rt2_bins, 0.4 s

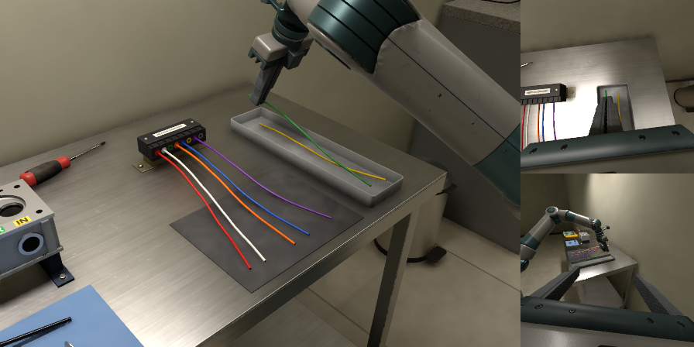R 578 -170 308, 18 93 -32, 97 -23 -12, 128. L 699 434 93, 40 14 -91, 32 -95 -1, 3. Base. Camera -176 893 542, 74 -40 -55, -46 -89 3

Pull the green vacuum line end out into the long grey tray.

0 128 128 128 128 128 128 0 128 128 92 128 128 128 255 128 128 128
